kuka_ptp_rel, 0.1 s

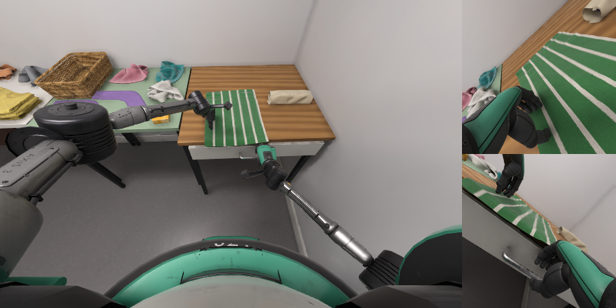R joints 5 25 -36 95 -32 -37 65, 505 -129 747, 42 2 -91, 90 3 42, 28, tips 15 25 124, 21 69 126, 4 68 125, -13 69 122, -27 71 110. L joints 76 17 -100 54 51 -42 58, 660 94 815, 0 0 -100, -100 2 0, 46, tips 15 -16 124, 21 -77 126, 4 -77 125, -12 -77 122, -28 -79 109. Torso joints 305. Base. Head 0 52. Camera 103 0 1349, 57 0 -82, 0 -100 0

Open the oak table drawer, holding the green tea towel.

R: PTP_REL {A1 0.25, A2 -0.51, A3 0.13, A4 -1.27, A5 -0.60, A6 0.79, A7 0.41}
L: GRIP(45.6)
